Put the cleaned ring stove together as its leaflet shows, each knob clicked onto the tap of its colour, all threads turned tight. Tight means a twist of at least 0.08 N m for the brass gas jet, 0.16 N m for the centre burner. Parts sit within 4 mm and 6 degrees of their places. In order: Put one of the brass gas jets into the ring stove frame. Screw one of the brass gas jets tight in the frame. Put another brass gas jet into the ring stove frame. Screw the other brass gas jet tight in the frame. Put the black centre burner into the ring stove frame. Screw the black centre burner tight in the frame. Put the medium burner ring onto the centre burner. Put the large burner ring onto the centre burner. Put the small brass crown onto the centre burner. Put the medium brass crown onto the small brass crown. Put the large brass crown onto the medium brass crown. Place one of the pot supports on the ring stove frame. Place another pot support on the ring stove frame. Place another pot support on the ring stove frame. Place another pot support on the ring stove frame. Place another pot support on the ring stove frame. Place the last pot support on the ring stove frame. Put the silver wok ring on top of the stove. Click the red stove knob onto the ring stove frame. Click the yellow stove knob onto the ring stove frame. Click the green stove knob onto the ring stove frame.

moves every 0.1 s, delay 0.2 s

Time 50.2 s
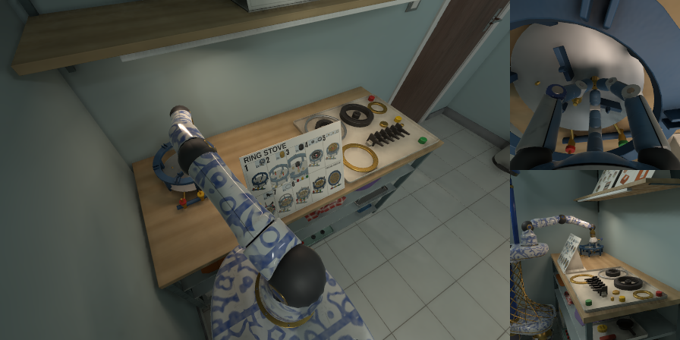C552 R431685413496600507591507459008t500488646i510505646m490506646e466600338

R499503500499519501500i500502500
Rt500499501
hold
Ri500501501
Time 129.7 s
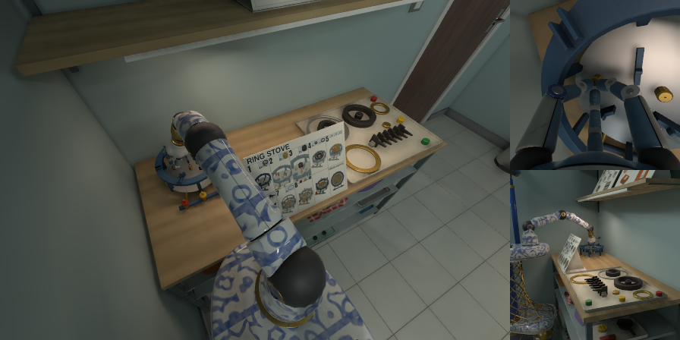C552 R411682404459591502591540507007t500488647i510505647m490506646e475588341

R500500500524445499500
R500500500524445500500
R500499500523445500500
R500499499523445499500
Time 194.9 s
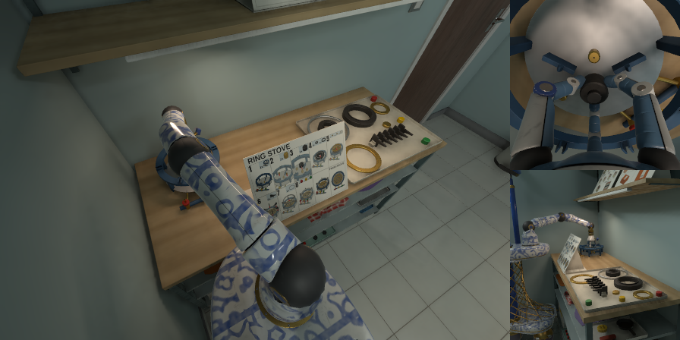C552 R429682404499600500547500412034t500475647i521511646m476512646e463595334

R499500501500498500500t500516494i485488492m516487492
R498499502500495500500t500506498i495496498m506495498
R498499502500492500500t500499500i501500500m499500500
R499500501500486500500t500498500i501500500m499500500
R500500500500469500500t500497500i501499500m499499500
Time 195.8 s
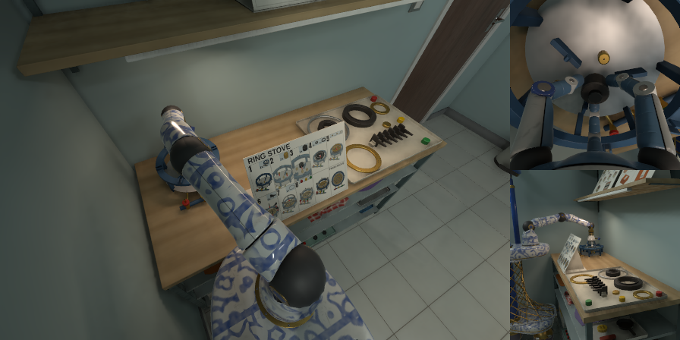C552 R428682404500600500586500449041t500472647i523513647m473514647e465594336

R500500500499440500500m501501500
R500500499499440500500i501501500
R501500499500441500500
R501500499500441501500
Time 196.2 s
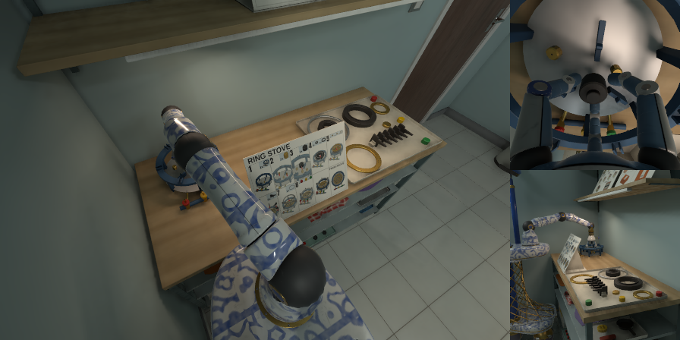C552 R429682404500600500595500532048t500468647i527515647m472516647e468593338

R501499500499441501500
R500500501499441500500
R500500500500440500500
R500500499500440500500
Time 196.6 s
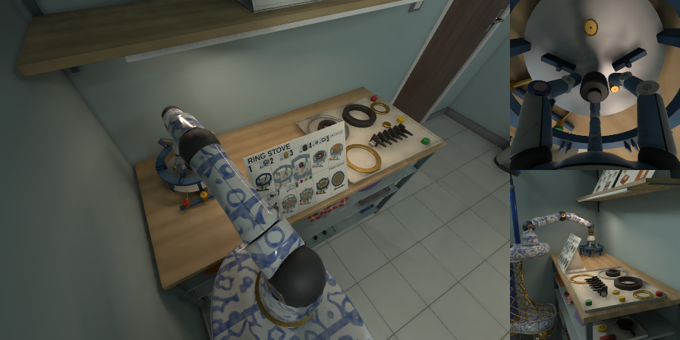C552 R429682404500600500539500592047t500468647i527516647m473516647e471592339

R501499499499441500500
R501500500499441500500
R500500500499440501500
R500500500500441501500
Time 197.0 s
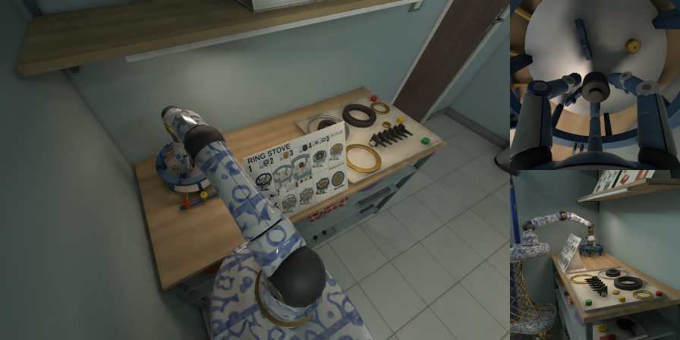C552 R429682404500600500455500590047t500468647i527516647m473516647e473591341

R500500500500440500500
R500499500500441500500
R500499499500440500500
R501500500500441500500
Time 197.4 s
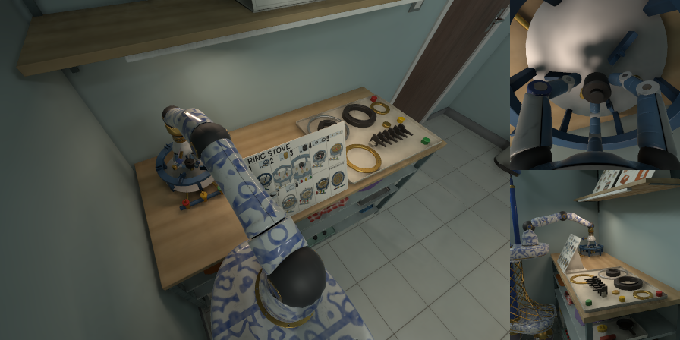C552 R429682404500600500403500525047t500468647i527516647m473516647e476591344

R501500500499441500500
R501500500499441500500
R500500499500440501500
R500500499500440501500
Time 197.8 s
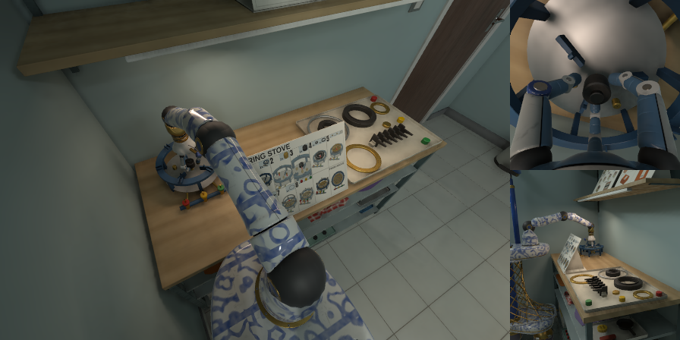C552 R430682404500600500417500444047t500468647i527516647m473516647e479592346

R500499500500441500500
R501500500500441500500
R500500500500442500500
R500500500500447500500
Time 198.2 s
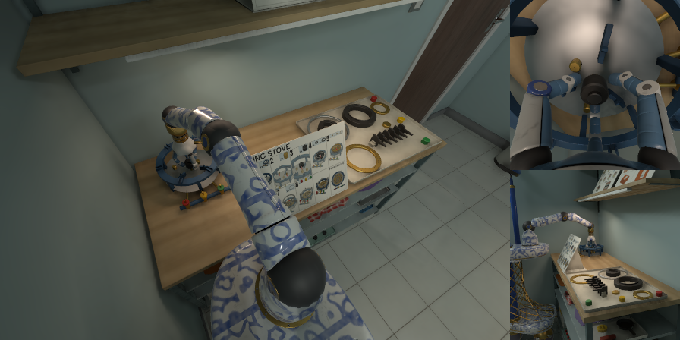C552 R430682404500600500488500401047t500468647i527516647m473516647e482593347

R500500500500453500500
R501500499500462501500e508502506
R501499500500479501500
R500499500500493500500
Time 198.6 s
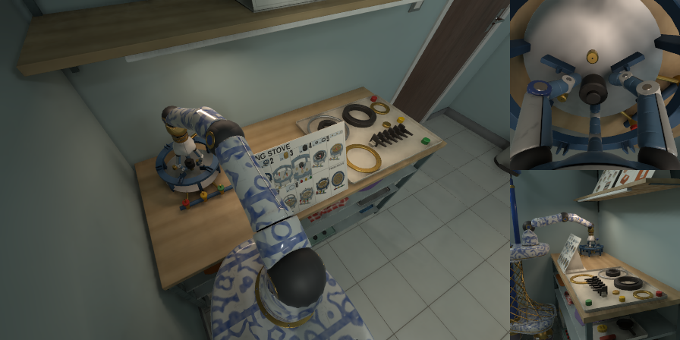C552 R430682404500600500558500418047t500468647i527516647m473516647e485594349

hold
hold
hold
Rt500502500i498499500m502499500
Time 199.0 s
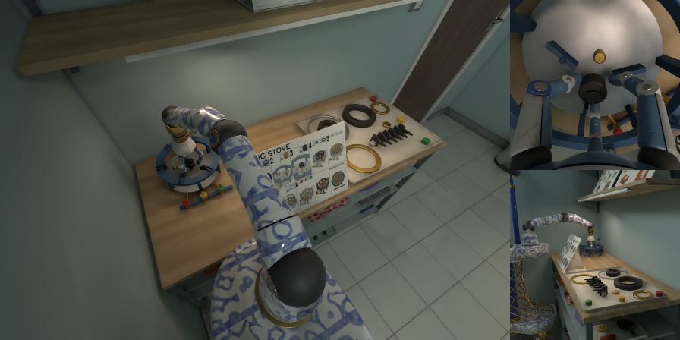C552 R430682404500600500567500426047t500468647i527516647m473516647e485594349

Rt500506500i495497500m505497500
R500499501500501500500
R500499501500519500500t500503500i495497500m505497500
R500500500500541500500t500500499i495497500m501499500
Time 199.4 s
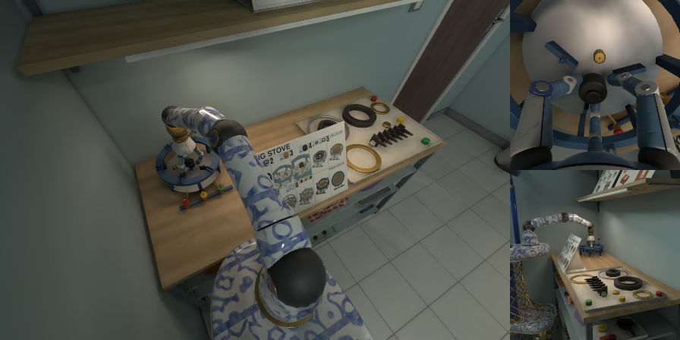C552 R430682404500600500566500425040t500472647i524514647m476514647e485594349

R501500500500554500500i495497500
R501500501500558500500i495497500
R501500501500558500500t500508498i493496497m510492496
R500500501500558499500t500515495i484491491m519487491
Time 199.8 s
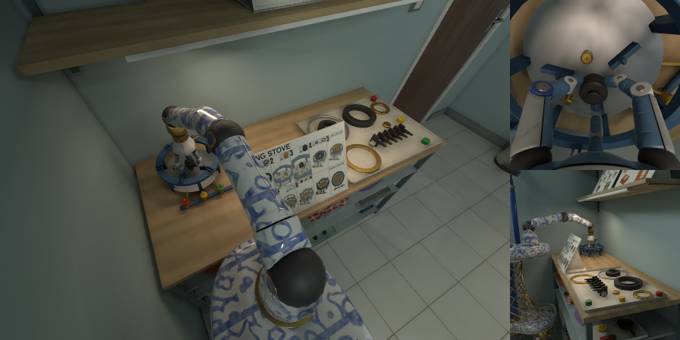C552 R430682404500600500505500400038t500471646i520511647m476516648e483593348

R500500501500558499500t500521492i476486485m527481485
R501500502501558499500i476486485m526481485
R501499501501558500500
R501499501500558500500
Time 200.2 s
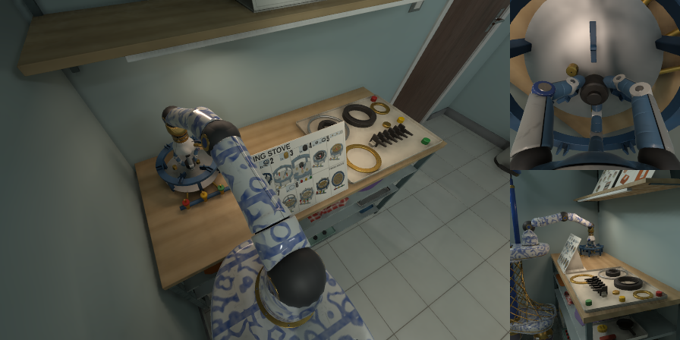C552 R430682404500600500429500429034t500475646i519511647m478517647e480592346

R502499502500558499500
R502499502500559499500
R502499501501558499500
R502499501501558499500i476487486m523480486
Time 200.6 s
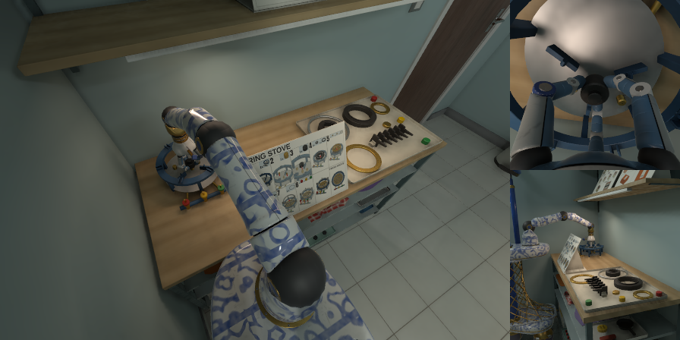C552 R429682404500600500400500504034t500475646i520511647m479518647e478591344

R503499501500558499500
R503499501500558500500
R503499500500558500500
R502499500500559499500
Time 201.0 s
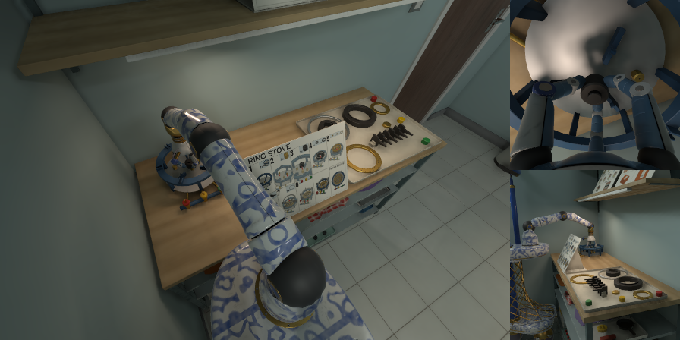C552 R429682403499600500436500576034t500475646i520511647m479518647e475591342

R502499500500558499500
R503499499500558499500i475488485
R502499499500558499500
R502499499500558499500
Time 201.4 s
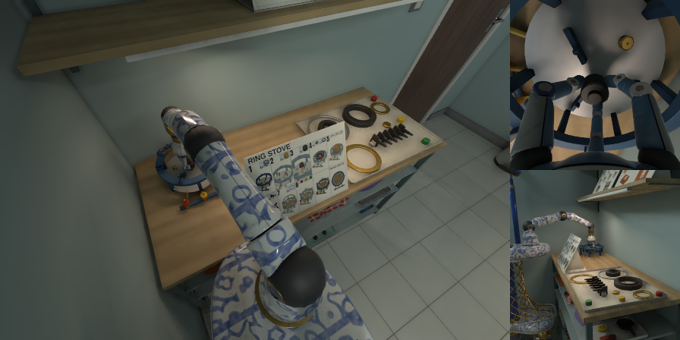C552 R428682403499600500513500599034t500475646i520511647m480517647e472591340

R501499499500558499500
R501499499500558499500
R501499499500558499500
R501499498500558500500
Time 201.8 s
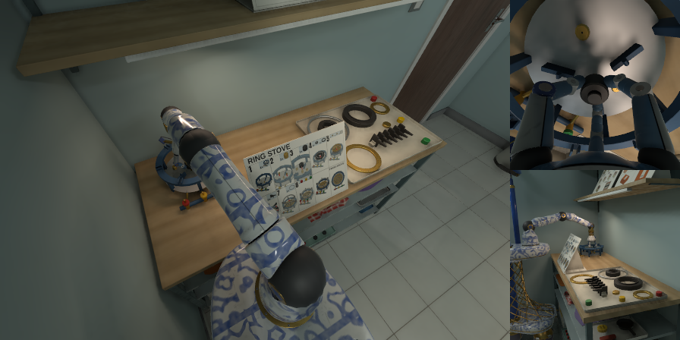C552 R428682404500600500583500556034t500475646i520511646m479517647e469593338

R501499498501558500500
R500499499500558499500
R499499499500558499500
R499499499500557500500
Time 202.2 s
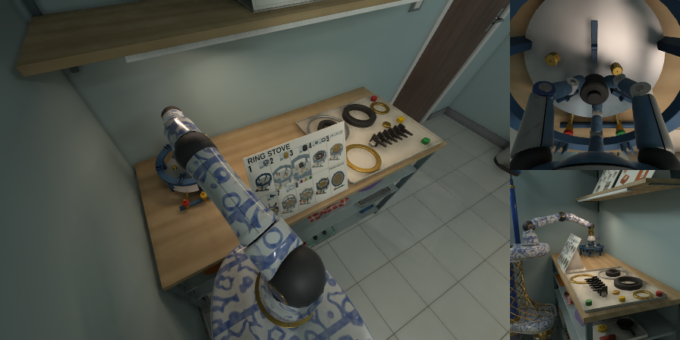C552 R428682404500600500597500477034t500475646i520511646m479517647e467594337

R499498499500551500500
R499498499500543500500
R498498499500527499500
R497498499500511500500
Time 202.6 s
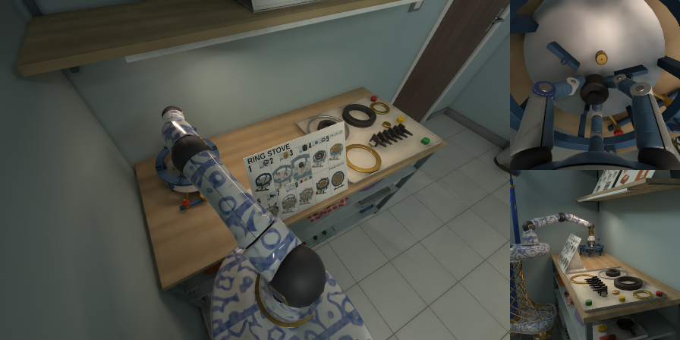C552 R429682404500600500557500418034t500475646i520511646m479517647e465595335

Rt501518491i475489486m522480486
hold
R500500500500500500500
hold
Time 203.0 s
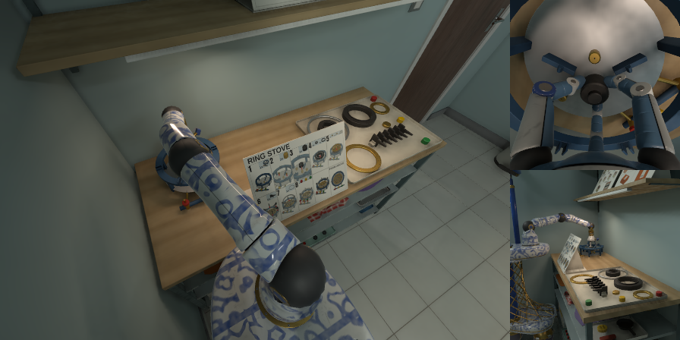C552 R429682404500600500548500412034t500475646i520512646m479517647e463596334

hold
hold
R500500500500500500500
hold
hold
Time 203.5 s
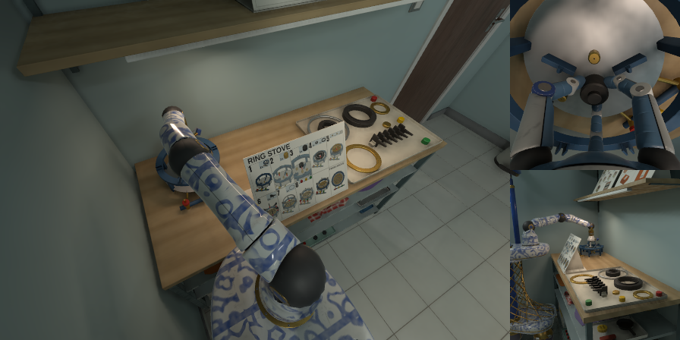C552 R429682404500600500548500412034t500475646i519512646m478517647e463596334

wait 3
Rt501518492i477488487m524481486
hold
hold
R498499500500498500500t501512495i484492492m517487492
R497498500500496500500t500503499i496498499m504497499
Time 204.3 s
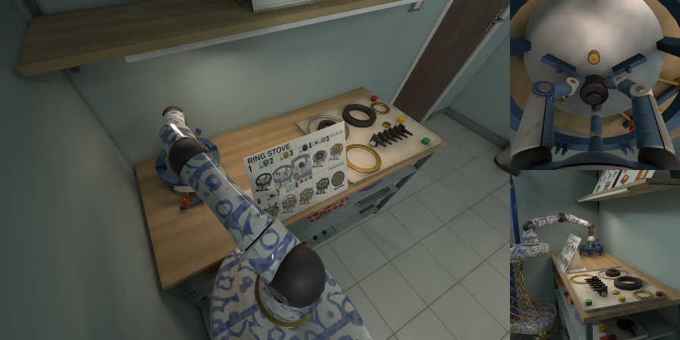C552 R429682404500600500548500412034t500475646i518512646m478516647e463596334

R497498499501493499500t500499500i501500500m499500500
R498498499501487499500t500498500i501500500m499500500
R499499500500469500500t500498500i500500499m498501500
R500499500499451500500t500497500i500499499m498501500
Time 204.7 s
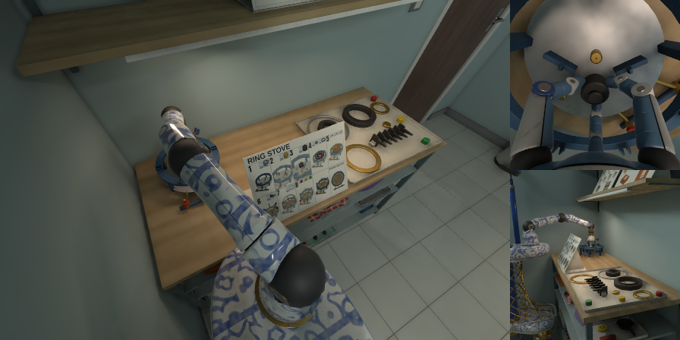C552 R428682404500600500557500418038t500474646i522515647m477517647e463596334

R501499500500443500500t500496500i502499499m497502500
R500500500500441500500
R501500500499440500500t500500499
R501500500499440500500t500501500
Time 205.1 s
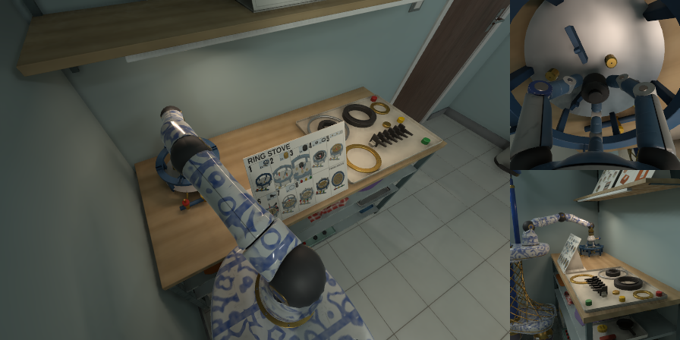C552 R428682404500600501598500479044t500470646i523515647m474518647e465594336

R501499500499441501500m499500500
R500499499499441501500t500500501i503501500m499499500
R501500500500440500500t500499501m499498499
R501500500500441500500i503501500
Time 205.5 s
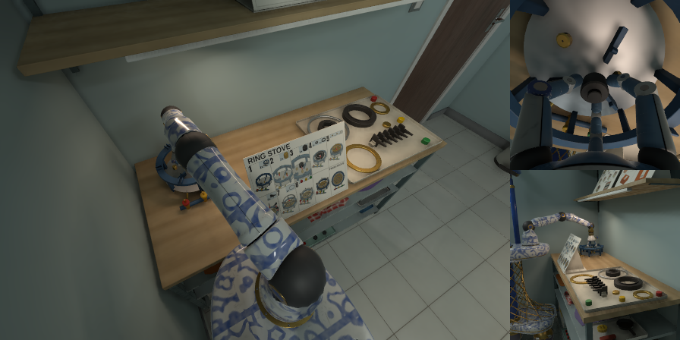C552 R429682404500600500580500560044t500470646i524515646m473518647e468593338

R501499500499441500500t500499500
R500499500499441500500t500499500m500499500
R500500500499440500500
R500500500499441500500
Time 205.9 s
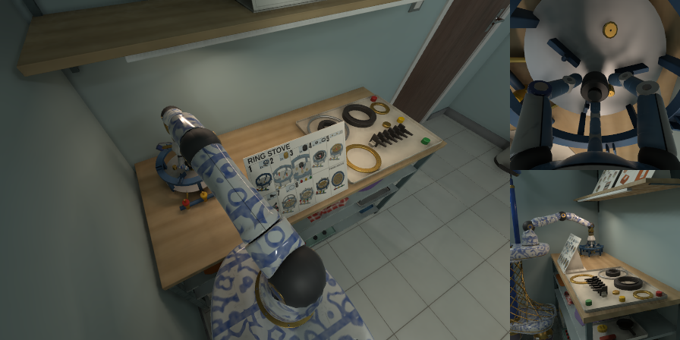C552 R429682404500600500507500600047t500469646i527516647m473516647e471592340

R501500500499441500500
R501500500499441501500
R501500499500440501500
R500500499500441500500
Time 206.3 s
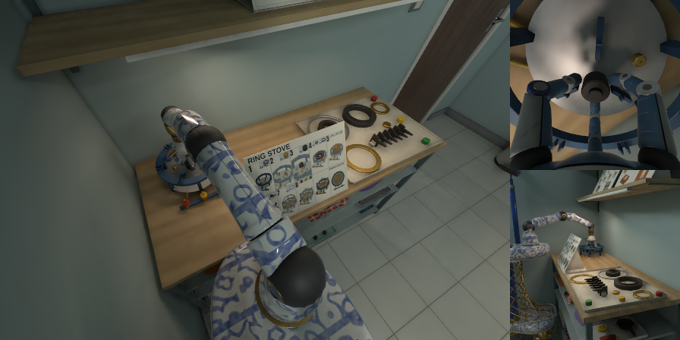C552 R429682404500600500430500571047t500469646i527516647m473516647e474592342

R500499500500441500500
R500499500499440500500
R501500500499441500500
R500500500500441500500
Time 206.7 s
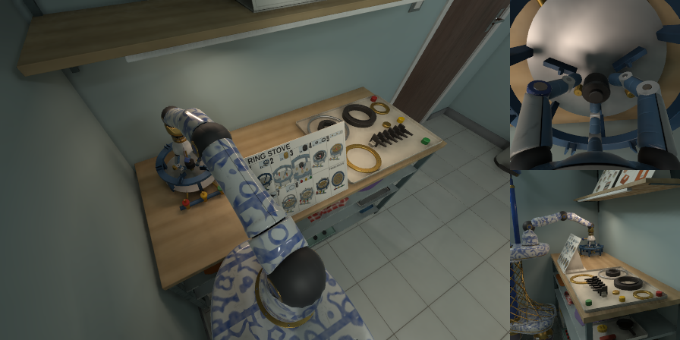C552 R429682404500600500400500494047t500469646i527516647m473516647e477591344

R500500500500441500500
R500499500499440500500
R501500500499440500500
R501499500500440501500
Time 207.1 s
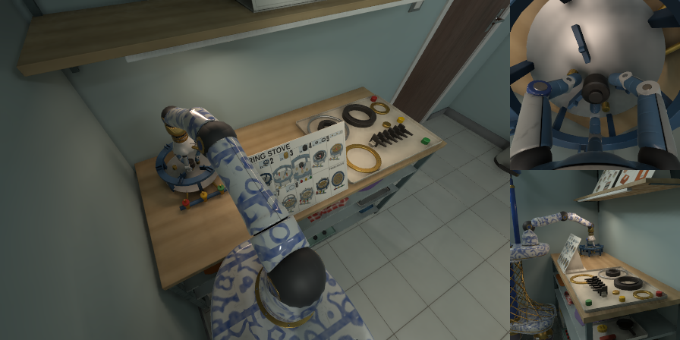C552 R429682404501600500439500421047t500469646i527516647m473516647e479592346

R500499499500441501500
R500499500500443500500
R500500500499451500500
R500500500499460500500
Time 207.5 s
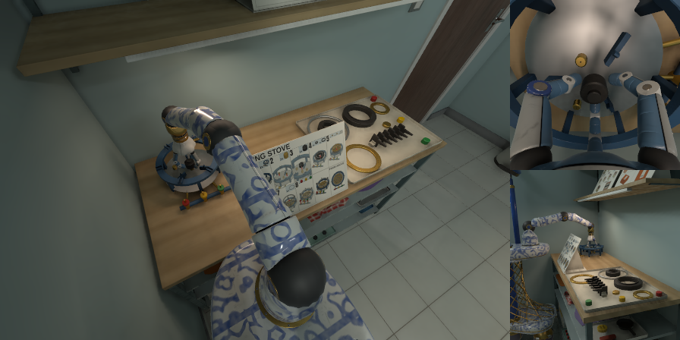C552 R430681404500600500519500402047t500469646i527516647m473516647e482593348

R501500499500466500500
R500500499500473501500e508502505
R500499500500486501500
R500500501500496500500
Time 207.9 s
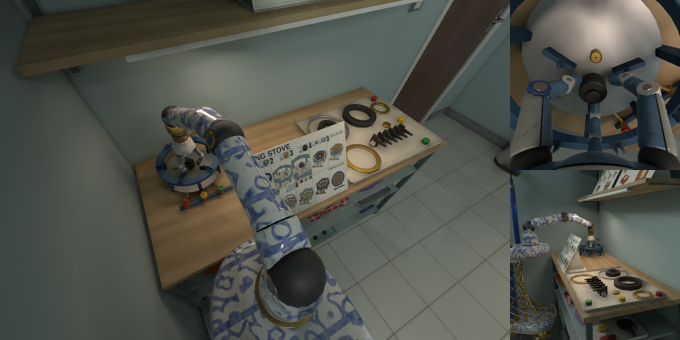C552 R430682404500600500564500423047t500469646i527516647m473516647e484594349

hold
hold
Rt500505500i496497500m505497500
R500500500
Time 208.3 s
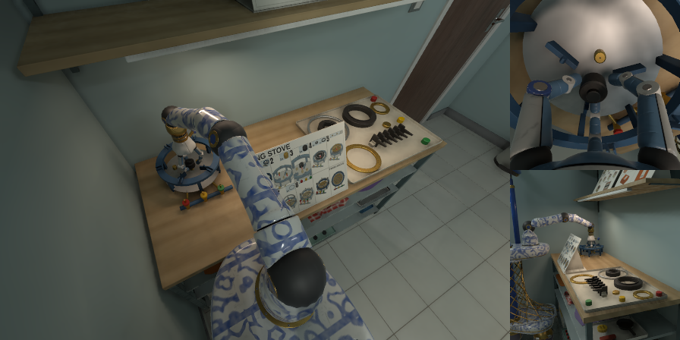C552 R430682404500600500567500426047t500469646i527516647m473516647e485595349

R500500500500511500500t500505500
R500500500500532500500t500499500i496498500m501500500
R500500500501550500500t500499500i496498500
R500500500501557500500i496498500
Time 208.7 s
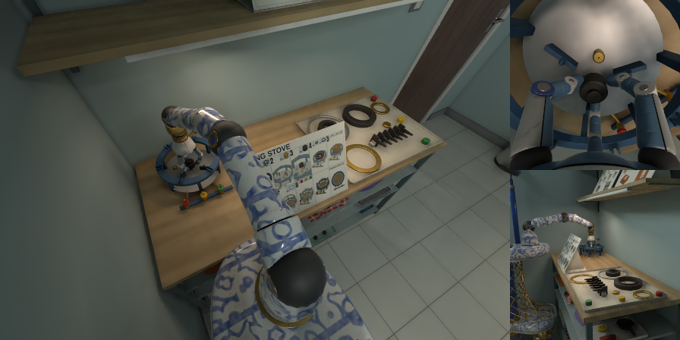C552 R430682404500600500551500414039t500472647i523513647m476515647e484595349

R501500501500558500500t500503499i497499499m504496498
R500500500500558500500t500511496i488494494m514491494
R500500500500558500500t500518493i479489489m522486489
R501499501500558499500t500518492i475487486m525484486
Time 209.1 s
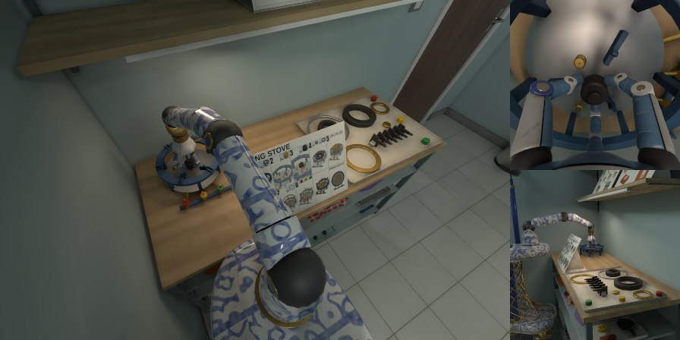C552 R429682404500600500471500404036t500474646i522511647m476515647e482593347

R501499501500558499500
R501499501501558499500
R501498501501558500500i475489486
R501498502501558500500
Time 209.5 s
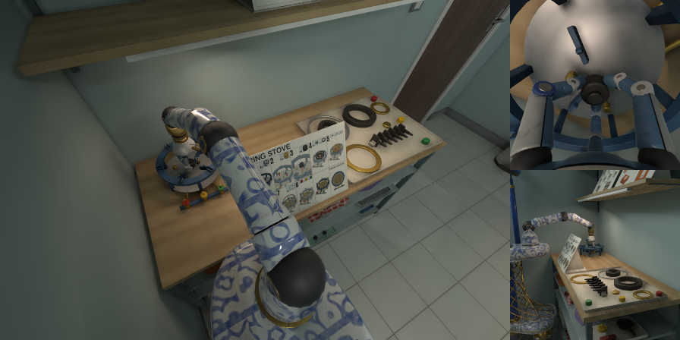C552 R429682404500600500410500456033t500476645i522510646m478515646e479592346

R502498502501558499500
R502498502500558499500
R502498501500558499500
R502498501501558499500
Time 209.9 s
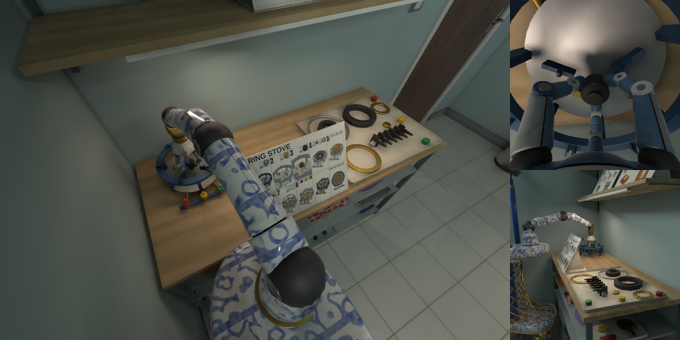C552 R429682404500600500407500537033t500476645i522510646m478515646e477592344

R503498501501558499500
R503498501501559500500i474491486
R503498501500558500500
R502498500500558499500
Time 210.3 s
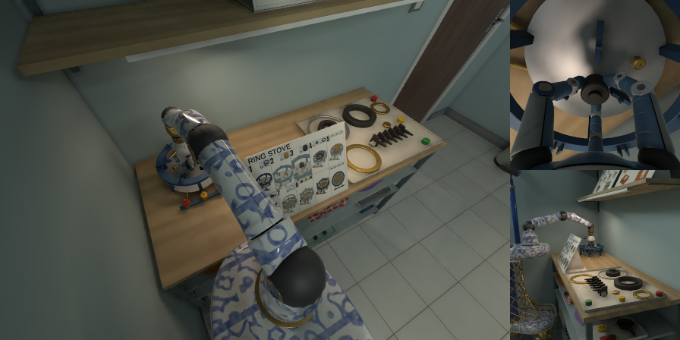C552 R429682403499600500464499593033t500476645i522510646m479515646e474591341

R502498500500558499500
R503498500500558499500
R502498500500558499500
R502498499500558499500
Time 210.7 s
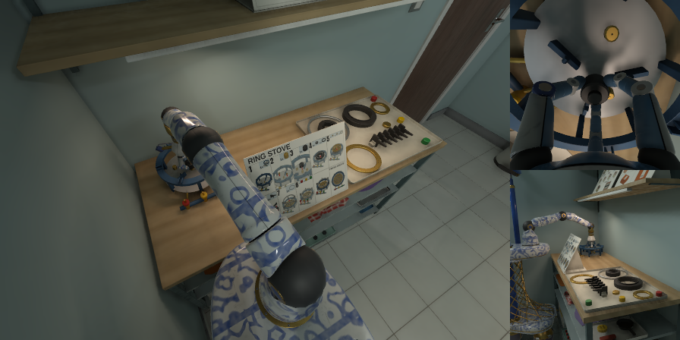C552 R428682404499600500545500589033t500476645i522510646m478515646e471592339

R502498499501558499500
R501498499501558499500i474492487
R501498499500558500500
R501498499500558500500
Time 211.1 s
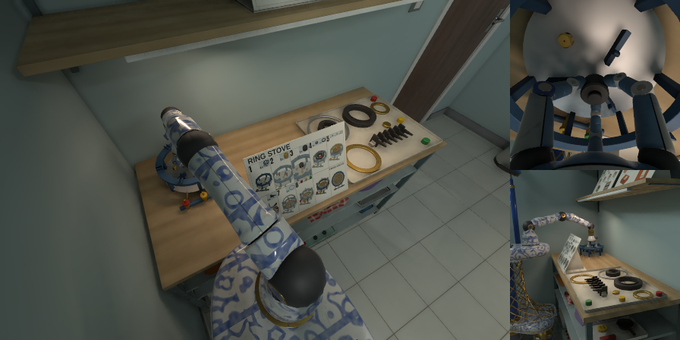C552 R428683404500600501596499527033t500476645i522510646m478514646e468593337

R501498498500557500500
R500498498500557500500
R500498499500554500500
R499497499500547500500
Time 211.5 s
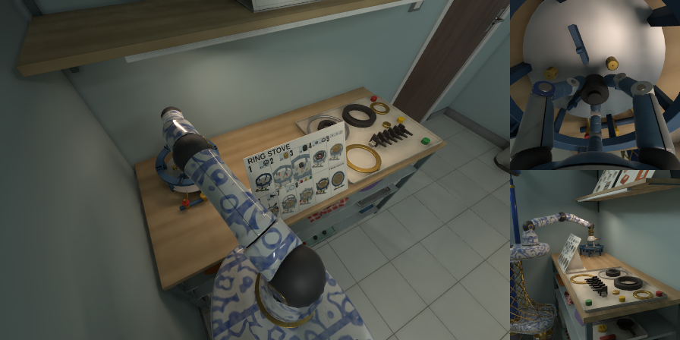C552 R429683404500600501585500447033t500476645i521510646m478514646e465594335

R499497499501534500500
R499497499501517500500
hold
hold
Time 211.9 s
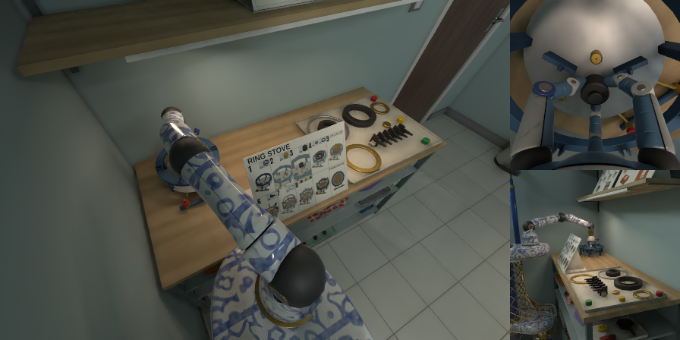C552 R429683404500600501549501413033t500476645i521510646m478514646e463595334

hold
R500499500500500500500i474492487
hold
hold
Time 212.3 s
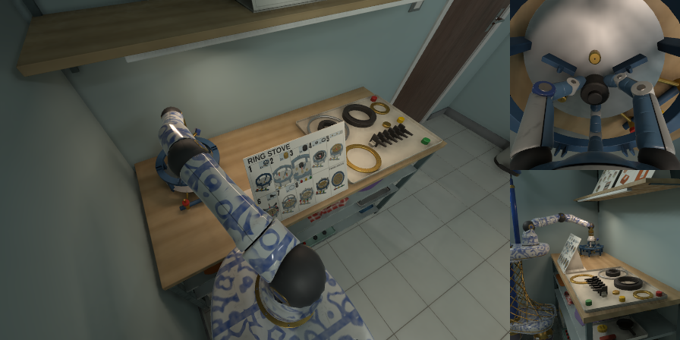C552 R429683404500600501548500412033t500476645i521510646m478514646e463596334

hold
R500500500500500500500
hold
hold
hold
